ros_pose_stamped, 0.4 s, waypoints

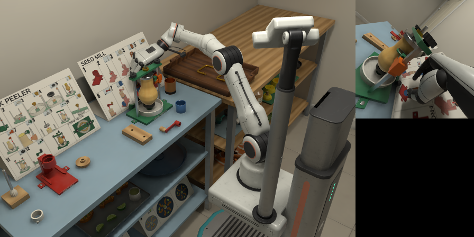R 742 -20 106, 25 28 -93, 17 93 33, 18, tips 22 38 176, 22 93 177, 9 62 106, -15 57 93, -31 56 84. Base. Camera -390 1000 985, 53 -60 -59, -77 -64 -4
pose: {position: {x: 0.7420, y: -0.0196, z: 0.1056}, orientation: {x: 0.103, y: 0.976, z: 0.155, w: 0.113}}
gripper: {position: 0.0183}
thumb: {thumb_x: 0.0216, thumb_y: 0.0379, thumb_z: 0.1762}
index: {index_x: 0.0219, index_y: 0.0931, index_z: 0.1774}
middle: {middle_x: 0.0091, middle_y: 0.0620, middle_z: 0.1056}
ring: {ring_x: -0.0148, ring_y: 0.0572, ring_z: 0.0933}
little: {little_x: -0.0307, little_y: 0.0558, little_z: 0.0842}
base: {forward: 0.0000, left: 0.0000, turn_left: 0.000}

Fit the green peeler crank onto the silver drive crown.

pose: {position: {x: 0.7324, y: 0.0003, z: 0.0655}, orientation: {x: 0.103, y: 0.976, z: 0.155, w: 0.113}}
gripper: {position: 0.0228}
thumb: {thumb_x: 0.0216, thumb_y: 0.0356, thumb_z: 0.1767}
index: {index_x: 0.0214, index_y: 0.0968, index_z: 0.1780}
middle: {middle_x: 0.0090, middle_y: 0.0620, middle_z: 0.1062}
ring: {ring_x: -0.0149, ring_y: 0.0577, ring_z: 0.0936}
little: {little_x: -0.0302, little_y: 0.0558, little_z: 0.0849}
base: {forward: 0.0000, left: 0.0001, turn_left: 0.000}
